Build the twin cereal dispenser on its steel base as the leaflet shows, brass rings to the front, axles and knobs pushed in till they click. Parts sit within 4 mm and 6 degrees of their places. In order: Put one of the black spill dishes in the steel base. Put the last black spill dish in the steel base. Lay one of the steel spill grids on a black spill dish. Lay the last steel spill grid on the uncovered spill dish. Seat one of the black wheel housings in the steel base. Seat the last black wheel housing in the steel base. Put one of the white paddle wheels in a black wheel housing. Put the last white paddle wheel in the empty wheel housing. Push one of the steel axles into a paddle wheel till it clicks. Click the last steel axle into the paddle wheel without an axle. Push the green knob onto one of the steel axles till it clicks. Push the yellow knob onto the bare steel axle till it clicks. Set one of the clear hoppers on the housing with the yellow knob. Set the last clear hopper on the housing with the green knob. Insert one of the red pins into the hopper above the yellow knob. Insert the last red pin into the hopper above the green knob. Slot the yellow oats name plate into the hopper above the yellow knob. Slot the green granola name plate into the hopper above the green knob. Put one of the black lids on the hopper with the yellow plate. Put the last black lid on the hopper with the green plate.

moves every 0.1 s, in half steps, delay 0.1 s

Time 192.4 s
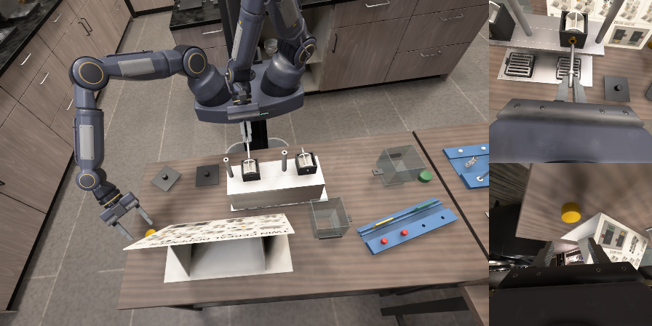C556 R385691315548571448573499568066e368599404 L478671386504571430400500494008e503556428

L507500474
L508500471
L505500478
hold
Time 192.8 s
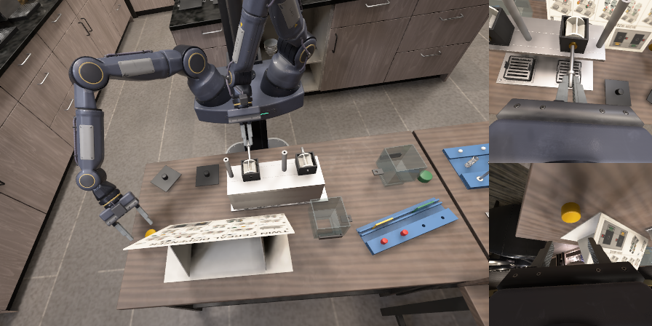C556 R385691315548571448573499568066e368599404 L479672381504571430400500494008e504557426

L501498497
hold
hold
L503500483
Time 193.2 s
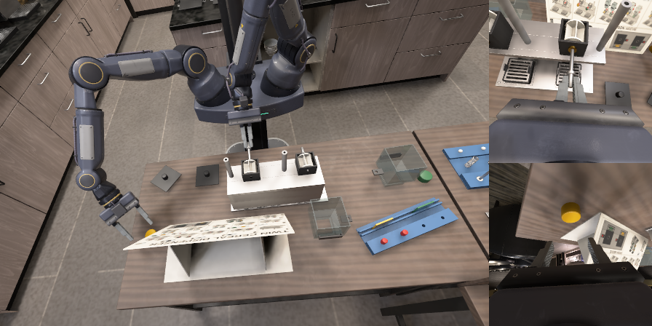C556 R385691315548571448573499568066e368599404 L479672380504571430400500494008e505557425

L504500462
L507498450
L506498448
L505498460
